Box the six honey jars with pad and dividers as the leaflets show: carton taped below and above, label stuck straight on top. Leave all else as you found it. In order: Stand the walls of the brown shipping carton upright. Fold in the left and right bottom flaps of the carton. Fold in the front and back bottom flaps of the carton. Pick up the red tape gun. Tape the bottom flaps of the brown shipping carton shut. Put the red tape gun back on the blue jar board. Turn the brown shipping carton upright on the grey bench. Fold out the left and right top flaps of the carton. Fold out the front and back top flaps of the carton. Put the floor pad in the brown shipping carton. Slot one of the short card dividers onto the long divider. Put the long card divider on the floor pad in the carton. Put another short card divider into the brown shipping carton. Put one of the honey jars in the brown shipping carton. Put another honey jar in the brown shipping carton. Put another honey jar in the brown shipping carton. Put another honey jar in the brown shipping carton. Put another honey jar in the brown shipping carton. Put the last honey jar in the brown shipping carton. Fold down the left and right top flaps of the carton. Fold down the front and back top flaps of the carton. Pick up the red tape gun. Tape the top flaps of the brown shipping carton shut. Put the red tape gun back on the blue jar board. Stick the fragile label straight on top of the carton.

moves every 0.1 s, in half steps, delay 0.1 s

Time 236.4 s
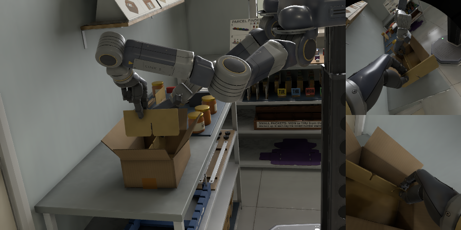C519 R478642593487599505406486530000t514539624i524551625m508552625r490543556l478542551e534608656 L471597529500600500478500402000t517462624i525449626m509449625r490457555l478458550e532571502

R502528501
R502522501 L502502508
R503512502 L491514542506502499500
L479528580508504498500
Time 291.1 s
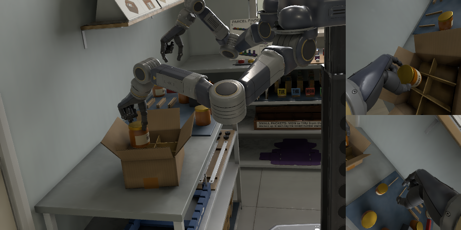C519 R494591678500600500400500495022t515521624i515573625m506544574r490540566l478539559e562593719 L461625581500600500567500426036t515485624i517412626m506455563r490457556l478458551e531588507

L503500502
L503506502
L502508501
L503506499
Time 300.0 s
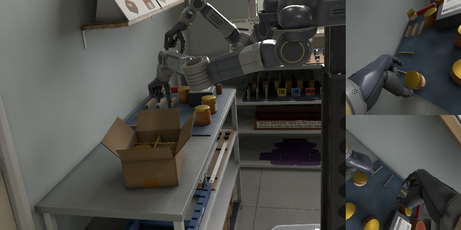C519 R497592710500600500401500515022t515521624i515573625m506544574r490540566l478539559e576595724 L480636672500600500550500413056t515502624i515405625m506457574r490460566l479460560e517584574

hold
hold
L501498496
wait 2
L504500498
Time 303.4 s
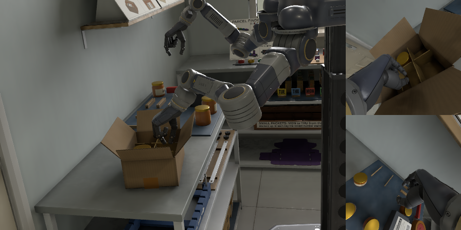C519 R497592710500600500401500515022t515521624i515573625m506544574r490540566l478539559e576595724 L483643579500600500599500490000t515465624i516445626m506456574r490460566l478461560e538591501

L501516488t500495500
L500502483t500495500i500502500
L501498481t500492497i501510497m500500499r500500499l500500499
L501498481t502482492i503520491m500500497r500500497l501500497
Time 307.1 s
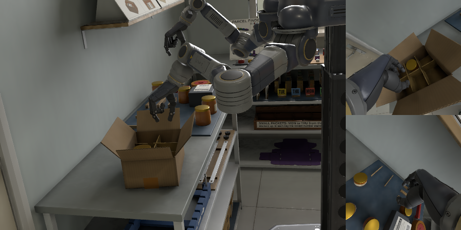C519 R497592710500600500401500515022t515521624i515573625m506544574r490540566l478539559e576595724 L483620579500600500599500489016t515474624i515431625m506456574r491460566l478461559e534580501

L499448594500524500500t500506500i499494500e443466565
L497478607498532499500i500495500e447480570
L497492614500536500500t500506500i500495500e451490578
L497498614502536501500e459498578
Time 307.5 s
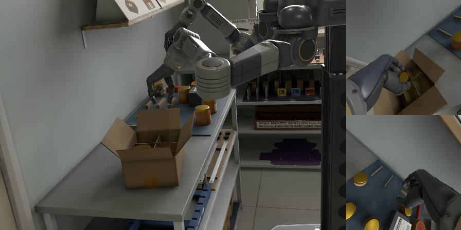C519 R497592710500600500401500515022t515521624i515573625m506544574r490540566l478539559e576595724 L482610601500600499595499469025t515480624i515424625m506456574r491460566l478461559e523573514

L497500614502536501500t500507500i500494500e465500580
L497500614502536501500t500504500i500497500e469500588
L499500615500536500500t500508500i500493500e474500591
L498500617502536501500t500503500i500497500e480498593
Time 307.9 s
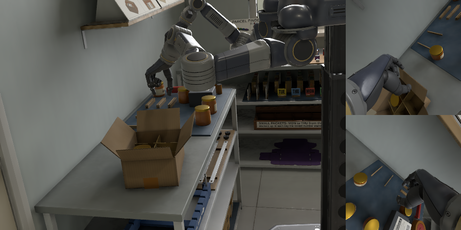C519 R497592710500600500401500515022t515521624i515573625m506544574r490540566l478539559e576595724 L482610627500600499583499444035t515487624i515419625m506456574r491460566l478461559e515572533

L496500616502536501500t500509500i500491500e487498593
L496502611502534501500t500503500i500497500
L496514601502532501500t500510500i500491500
L497532590502528501500
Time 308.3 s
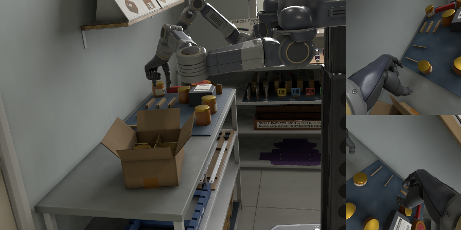C519 R497592711500600500401500515022t515521624i515573625m506544574r490540566l478539559e576595725 L481611653501600499565499424046t515495624i515411626m506456574r491460566l478461559e512572554

L498556571502522501500
L498580552502516501500e514536551
L498600538502510501500e517544536
L499602526502508501500e517548531
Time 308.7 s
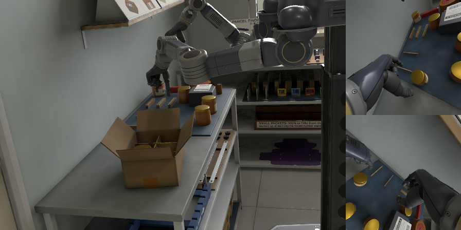C519 R497592710500600500401500515022t515521624i515573625m506544574r490540566l478539559e576595725 L480625669501600499552499414056t515501624i515405626m506456574r491460566l478461559e514578570

L499568512
hold
hold
L502498497
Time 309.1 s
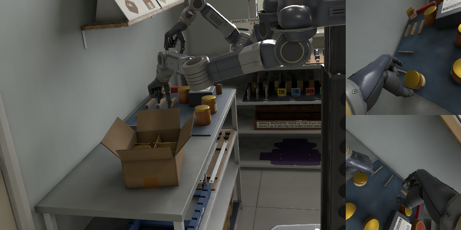C519 R497592710500600500401500515022t515521624i515573625m506544574r490540566l478539559e576595724 L480637672501600499550499413056t515502624i515405626m506456574r491460566l478461559e517584574

hold
L501500498
L501504498t500498500i500502500
L502520497502500501500t500493501i500506501
L502538497t500496500i500502500
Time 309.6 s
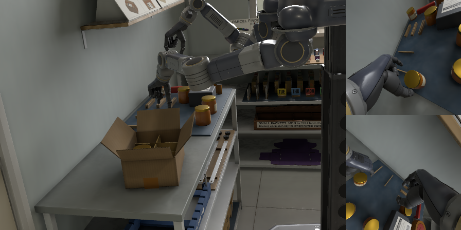C519 R497592710500600500401500515022t515521624i515573625m506544574r490540566l478539559e576595724 L480637672500600499550499413055t515501624i515406626m506456574r491460566l478461559e517585574

L502540497t500493500i500505500
L502532497t501484500i501515500m500500497r500500498l501500498
L502528497502500501500t500499500i500502500m500500501r499500500l501500500
L503526499t500492500i500507500m500500499r499499499
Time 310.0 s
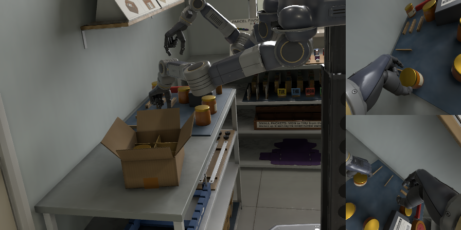C519 R497592710500600500401500515022t515521624i515573625m506544574r490540566l478539559e576595724 L480645671500600500550500413041t515491625i515415626m506456573r491460565l479461559e518589574

L502522497t501496500i500503499m500500501r500499501l500500501
Lt501491499i500508499m500500499r500499499l500500499
Lt501490499i500509499m500500498r500500498l500500498
Lt501488499i501510499m500500497r500500497
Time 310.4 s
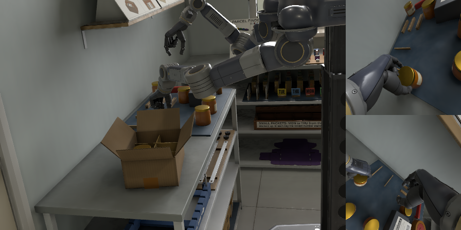C519 R497592710500600500401500515022t515521624i515573625m506544574r490540566l478539559e576595724 L480649671500600500550500413040t515492624i515417625m506456572r490459564l479461558e519591574

Lt501487499i501511499l500499498
Lt501485499i501512499m500500498r500499498
L503500499t501484499i501514499l500500499
L503496499
L503480499t501482499i501516499m500500499r500500499l501500499
L503462499t501481498i501517498m500500498e492478497
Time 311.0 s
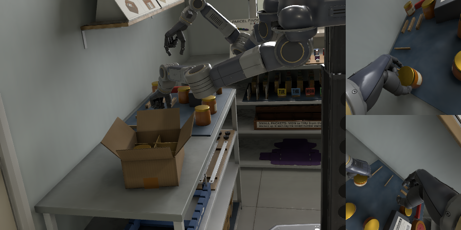C519 R497592710500600500401500515022t515521624i515573625m506544574r490540566l478539559e576595724 L480649671500600500550500413039t515491624i515417625m506456569r490459561l478460556e519591575

L501448498t501479498i502520498r500500499l500499499
L502442494t501479497i502522497r500500499
L502416487t501477497i502523497m500500499r500499499l500500499
L505390479500498500500
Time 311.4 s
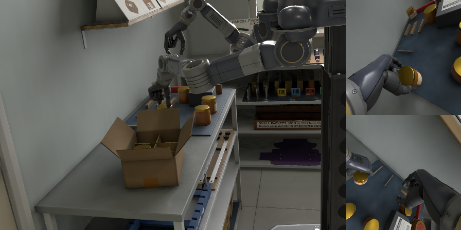C519 R497592711500600500401500515022t515521624i515573625m506544574r490540566l478539559e576595725 L480638671500600500550500413039t515490624i515417625m506456567r490459560l478459555e517586573

L504380476t501475496i502525496r500500499e486442478
L504386473500498500500e488442482
L503396463500496500500t502473496i503527496m500499499r500500499l500499499e490450476
L505412450498496499500t502472495i503528495e493464461
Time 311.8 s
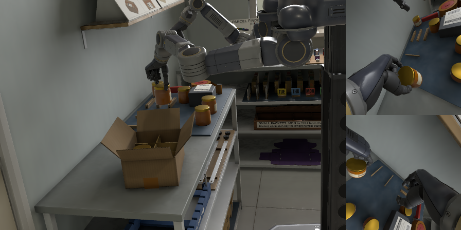C519 R497592710500600500401500514022t515521624i515573625m506544574r490540566l478539559e576595724 L480613666499600501551501414038t514490624i515417625m506456567r490458559l478460554e514575568

L503434432499496497500t502471495i502530495m500500499r500499499e492472444
L504454416501496498500t503469494i502530494m500500499l501500499
L506474400500494500500t503468494i503532494m500500499r499500499
L505488390500494500500
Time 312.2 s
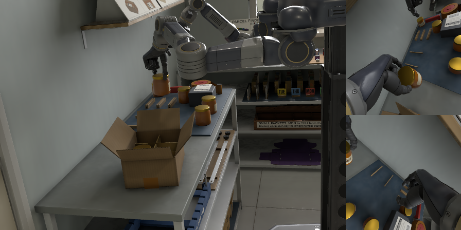C519 R497592710500600500401500515022t515521624i515573625m506544574r490540566l478539559e576595725 L481601650500600501554501416039t514490624i515417625m506456565r490458558l479459553e512569555

L504496384498494499500t503466493i503534492m500500499r500500499l500500499e513512403
L505498382498492499500t503465492r500499499e522512401
L506498381500492500500t503463492i502535491m500500499e531512398
L506500381501492498500t503463491i503537491m500500499r500499499e539514401
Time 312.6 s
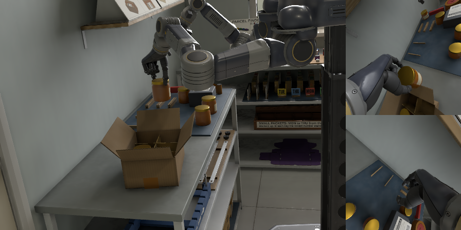C519 R497592710500600500401500514022t515521624i515573625m506544574r490540566l478539559e576595724 L481600625499600500559501419038t514489624i515417626m506455564r490457557l478459552e515571533

L505498382499492497500
L505498382498492499500
L504502384500492500500e558520419
L505510390500492500500
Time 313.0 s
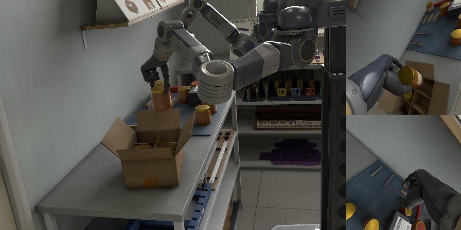C519 R497592710500600500401500515022t515521624i515573625m506544574r490540566l478539559e576595725 L482601599499600501564501423038t515489624i513417625m506455563r490457557l478459552e525575512

L505534404
L505560426498498499500
L503572456e540544477
L502570482e527536489
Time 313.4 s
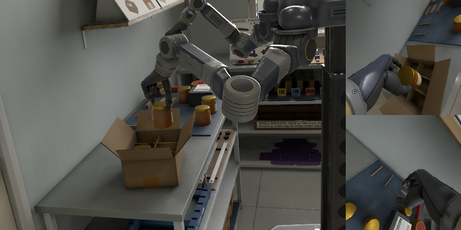C519 R497592710500600500401500515022t515521624i515573625m506544574r490540566l478539559e576595725 L482611580500600501567501425038t515489624i513417625m506455563r490457557l478459551e538584498

L501566496
L503560499t502463491i506537491m500499499r500500499l500499499
L503536499
hold
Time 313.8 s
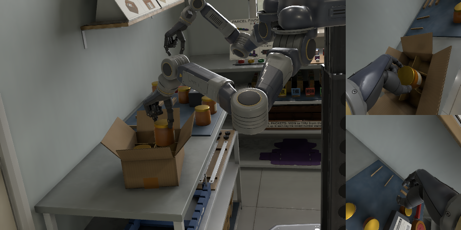C519 R497592710500600500401500515022t515521624i515573625m506544574r490540566l478539559e576595725 L482625579500600500566500425039t514489624i516417626m506455563r490457556l478458551e543593497

hold
hold
hold
hold
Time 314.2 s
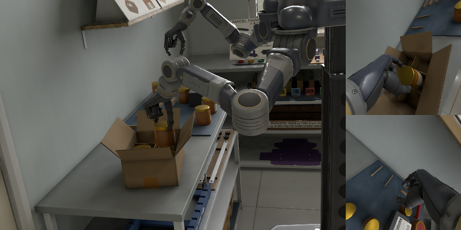C519 R497592710500600500401500515022t515521624i515573625m506544574r490540566l478539559e576595725 L482626578500600500567500425039t513489624i517417626m506454563r490457556l478458551e544594497

hold
hold
L503498502500498500500
L503500502501498498500t505463491
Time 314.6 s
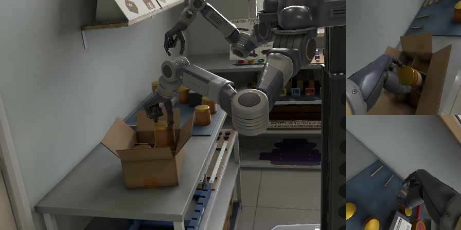C519 R497592710500600500401500515022t515521624i515573625m506544574r490540566l478539559e576595724 L482626579500600500567500426039t513489624i517417626m506454563r490457556l478458551e544594497

L503502502
L503504499
L501506498
L501506498
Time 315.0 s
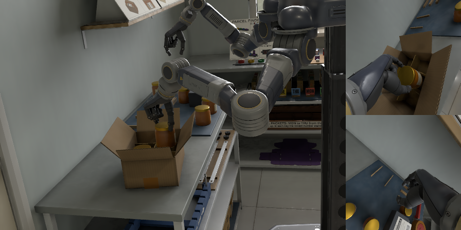C519 R497592710500600500401500515022t515521624i515573625m506544574r490540566l478539559e576595724 L483627579501600501567500426039t514489624i517417626m506454563r490457556l478458551e544594498

L503506499t506463491
L503506499
L503506499
L501506498
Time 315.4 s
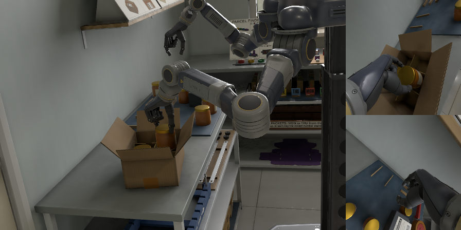C519 R497592710500600500401500515022t515521624i515573625m506544574r490540566l478539559e576595724 L482629579501600500567500426039t516489624i517417626m506454563r490457556l478458551e544596498

L503504499
hold
L503496499
hold
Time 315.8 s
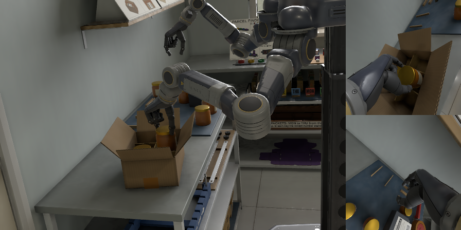C519 R497592710500600500401500515022t515521624i515573625m506544574r490540566l478539559e576595724 L483631579501600501567500426039t516489624i517417626m506454563r490457556l478458551e545597498

hold
L503516499
L503538499e508516503
L501546498e511522505
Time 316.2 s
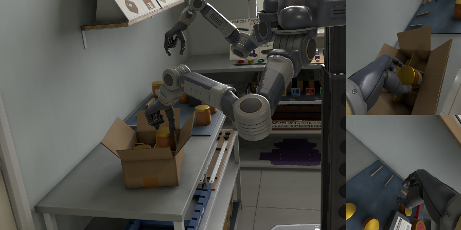C519 R497592710500600500401500515022t515521624i515573625m506544574r490540566l478539559e576595724 L483634579501600500567500426039t516489624i517417626m506454563r490457556l478458551e545598498

L503544499e511520505
L502538501e508518506
L503530499e507514505
L503524499e505512503
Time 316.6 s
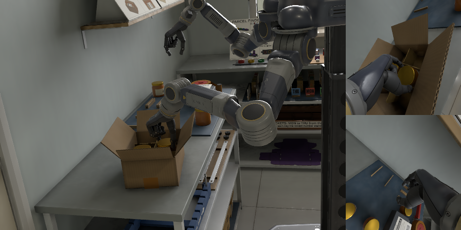C519 R497592710500600500401500515022t515521624i515573625m506544574r490540566l478539559e576595724 L482644579501600501567500426039t516489624i517417626m506454563r490457556l478458551e548602499

L503518499e503508502
hold
L501498498
hold
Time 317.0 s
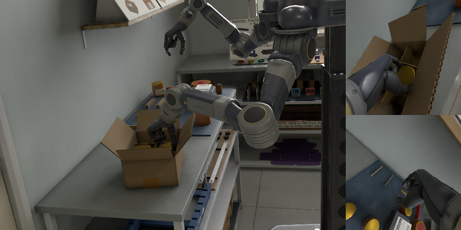C519 R497592710500600500401500515022t515521624i515573625m506544574r490540566l478539559e576595724 L483647579501600500567500426039t516489624i517417626m506454563r490457556l478458551e549604500

hold
hold
hold
L503500499t503471495i501528495
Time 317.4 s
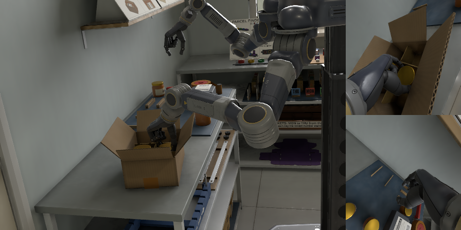C519 R497592710500600500401500515022t515521624i515573625m506544574r490540566l478539559e576595724 L482647579501600500567500426039t516489624i517417626m506454563r490457556l478458551e549604500

Lt501490499i500510499
Lt500501500i500499500
Lt500502500i501498500
Lt500503500i501497500
Lt500504499i500496500
L503494499t500506500i499496500m500501505r500502504l500502504
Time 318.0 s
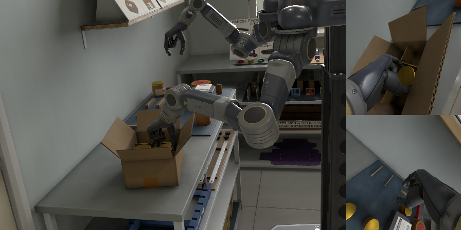C519 R497592710500600500401500515022t515521624i515573625m506544574r490540566l478539559e576595724 L482647579500600501567500426043t516492625i517414626m506454563r490457556l478458551e549604500

L503480499i498499500m500501506r500501504l500501503
L503460499t500506500i498499500m500500506r500502507l501502506
L504436498m500500506l501500503
L503416499i500497500m500501505r500500503l500500503e477458491
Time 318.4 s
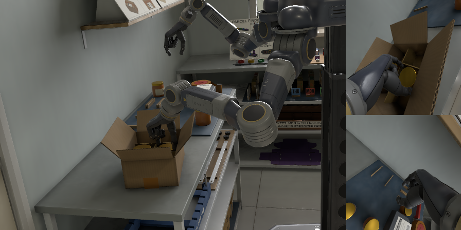C519 R497592710500600500401500515022t515521624i515573625m506544574r490540566l478539559e576595724 L482643579501600501567500426050t515498625i516411626m506455568r490459561l478460555e548602499

L501400498m500501504r500500502l500500502e471446492
L502392504r500500502e468442497
L515400532e456442511
L526418564500502500500i500499500r500500501l500500501e446446526
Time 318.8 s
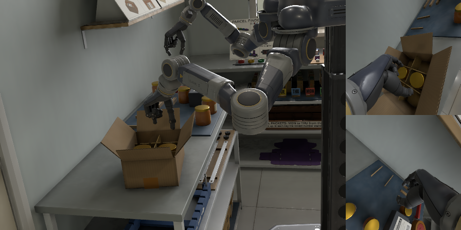C519 R497592710500600500401500515022t515521624i515573625m506544574r490540566l478539559e576595724 L483622579500600501567500426052t515499624i515408626m506456574r490459565l478460558e543591498

L534450589500506500500e441462544
L538478601500506500500e441476559
L540492608500506500500l501501501e442482564
L542496609500508500500t500501500i500499500e443484577
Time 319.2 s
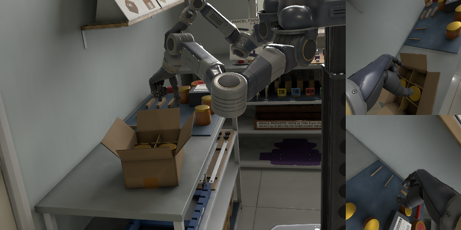C519 R497592710500600500401500515022t515521624i515573625m506544574r490540566l478539559e576595724 L489610597500600500565500424052t515499624i515408626m506456574r490459566l478460559e530582506

L542498609502508501500e448486583
L542500609502508501500t500501500e453484589
L544500610502508501500e459484595
L542498609502506501500t500501500i500499500e466486603
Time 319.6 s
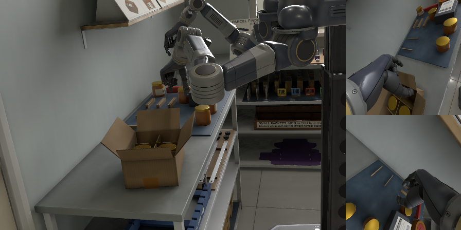C519 R497592710500600500401500515022t515521624i515573625m506544574r490540566l478539559e576595724 L498610622500600500560500420054t515500624i515407626m506456574r490459566l479461560e518578525

L543498607500506500500e474486606
L543498607500508500500t500501500i500499500e483486607
L542498609502508501500e492488604
L541500606502506501500t500501500i500499500e500490602
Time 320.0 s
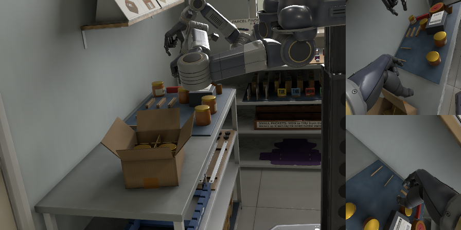C519 R497592711500600500401500515022t515521624i515573625m506544574r490540566l478539559e576595724 L508610647501600500556499417055t515501624i515406626m506456574r490459566l479461560e512575548

L538514596502506501500e508498595
L535532584502506501500
L527556567
L521580551502502501500
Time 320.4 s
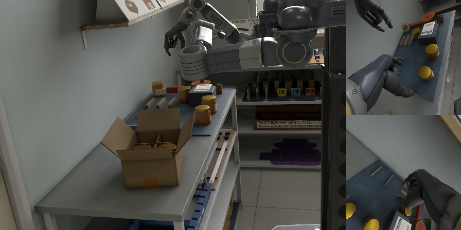C519 R497592711500600500401500515022t515521624i515573625m506544574r490540566l478539559e576595725 L516613669500600500552500414057t515502624i515404626m506456574r490459566l479461560e514574570

L516598540502502501500e518544534
L513600531502502501500
L507564515
L502522501
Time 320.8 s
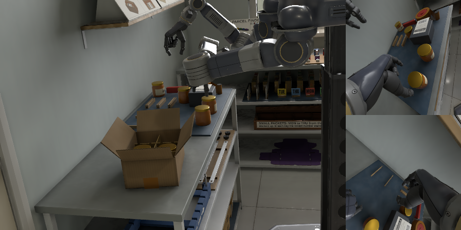C519 R497592710500600500401500514022t515521624i515573625m506544574r490540566l478539559e576595724 L520633680500600500550500413057t515502624i515404626m506456574r490459566l479461560e518583579

L501502496
hold
hold
L501498498
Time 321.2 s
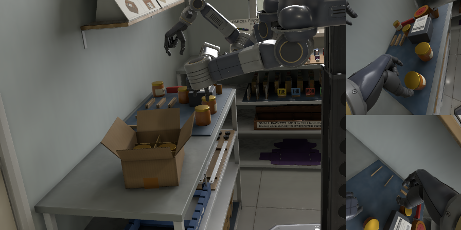C519 R497592710500600500401500515022t515521624i515573625m506544574r490540566l478539559e576595724 L520636680500600500550500413057t515502624i515404626m506456574r490460566l479461560e519585579

L502510497t500496500i500502500
L502534494500502500500t500486501i500512501m500500498r500500499l500500498
L501544491t500496500i500504500m500500501r500500501l500500499
L500540493t500496500i500502500m500500501r500500501
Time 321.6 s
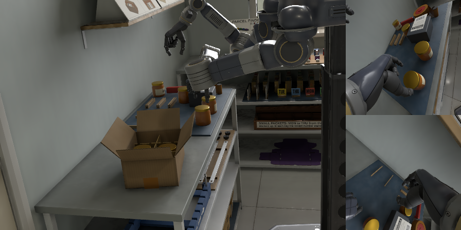C519 R497592710500600500401500515022t515521624i515573625m506544574r490540566l478539559e576595724 L520639680500600500550500413049t515497625i515409626m506456574r490460566l479461559e519587578

L501534496t500488500i500510500m500500498r500500498l500500499e504512498
L502530497t500499500i500499500m499500500r499500500l500500501
L502520497t500492500i500507500m500500499r500500499l500500499
L501512498t500504500i500496499m500500501r500500501l500500501
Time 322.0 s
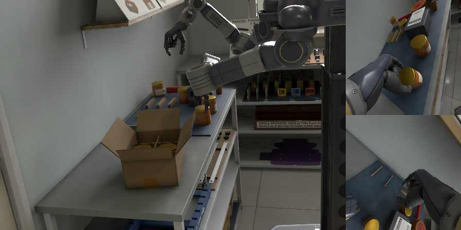C519 R497592710500600500401500515022t515521624i515573625m506544574r490540566l478539559e576595724 L520647679500600500549500413040t515491625i515415626m506456573r490460565l479461558e520590578

Lt500498500i500500499
Lt501491499i501505500m500500498r500500498l500499499
Lt501480498i501517499m500500497r500500497l501500497
Lt502469494i502529496m500500497r500500497l501499497
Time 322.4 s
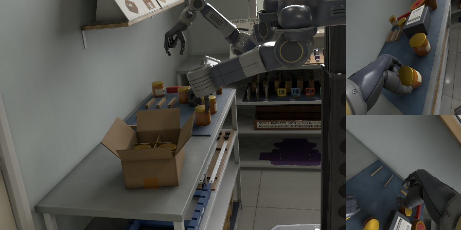C519 R497592710500600500401500515022t515521624i515573625m506544574r490540566l478539559e576595724 L520649679500600500549500413041t515491625i515414626m506456573r490460565l478461559e520591578

Lt502466493i503533494m500500497r500500497l501499498
Lt503463491i504536492m500500497r500500497l500500498
Lt503463491m500500497r500500497l500500498
Lm500500497r500500497l500500498
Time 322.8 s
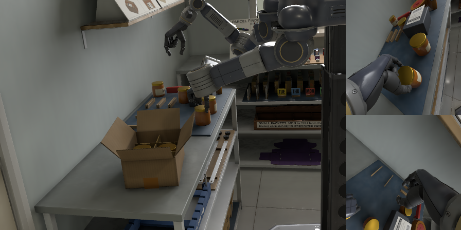C519 R497592710500600500401500515022t515521624i515573625m506544574r490540566l478539559e576595724 L520649679500600500549500413038t515488624i516415626m506456569r490460561l479460555e520591578

Li502537491m500500497r500499497l500499498
L504488498
L503470499m500499497r500499498l500499498
L500452500
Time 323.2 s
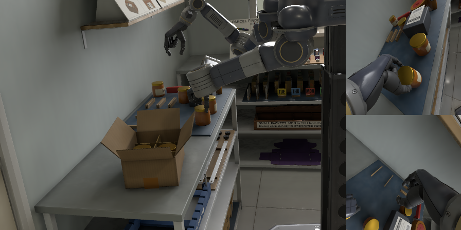C519 R497592710500600500401500515022t515521624i515573625m506544574r490540566l478539559e576595724 L520649679500600500549500413038t514488625i515416626m506456565r490459558l478459553e520591578

L502448497
L500432490r499499499e487464494
L492406480500498500500e483452486
L489390473e484450482
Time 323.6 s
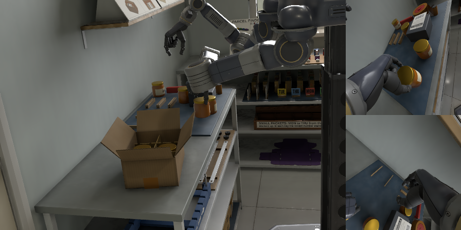C519 R497592711500600500401500515022t515521624i515573625m506544574r490540566l478539559e576595724 L520637678500600500549500413038t515488625i515416626m506455563r490458556l478459551e518586577

L489388470500498500500e485446483
L487394467500498500500e487450479
L482404459500498500500e489458470
L476422447500498500500e488462460
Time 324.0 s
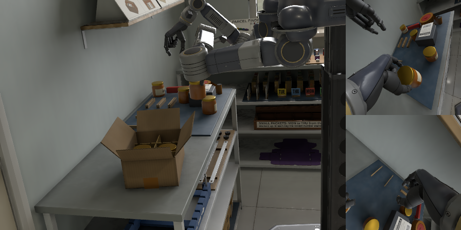C519 R497592710500600500401500515022t515521624i515573625m506544574r490540566l478539559e576595724 L516614672500600500551501414038t515488625i515416626m506455563r490458556l478459551e515575572

L469442435500496500500
L462460421500496500500
L456478409498496499500
L451492401498496499500e500512408
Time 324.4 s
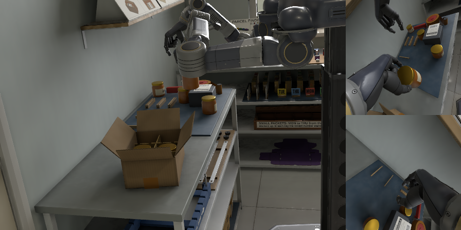C519 R497592711500600500401500515022t515521624i515573625m506544574r490540566l478539559e575595725 L509601658499600501553501415038t515488625i515416626m506455563r490458556l478459551e512570560

L451496398500496500500e507512405
L451496398500494500500e513512407
L451498398500494500500e518514413
L449496397500496500500e524518419
